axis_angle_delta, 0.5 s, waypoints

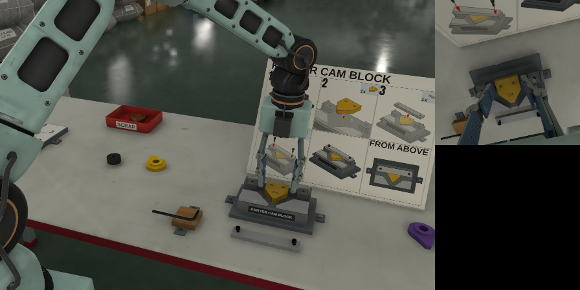R 480 -337 70, -1 0 -100, -8 -100 1, 58. Base. Camera -229 -340 530, 86 17 -48, 21 -98 3

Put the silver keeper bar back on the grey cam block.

position: -4.9 0.4 3.8; rotation: 0.00 0.01 1.00 33.0; gripper: 4.3
base: 0.0 0.0 0.0
